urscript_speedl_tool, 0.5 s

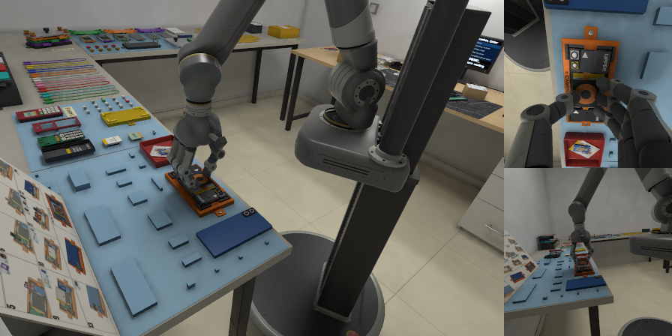R -93 476 657, 0 100 -1, -79 -1 -62, 25, tips 0 -26 176, 30 23 178, 0 23 178, -30 23 178. Base. Camera 534, 6 56 83, 99 -10 0

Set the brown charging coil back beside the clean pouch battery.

speedl(in_tool([-0.001, -0.001, 0.023, 0.00, 0.00, 0.00]), a=5)
rq_move(238)
set_thumb([0.000, 0.000, 0.000])
set_index([0.000, 0.000, 0.000])
set_middle([0.000, 0.000, 0.000])
set_ring([0.000, 0.000, 0.000])
set_base([0.000, 0.000, 0.000])
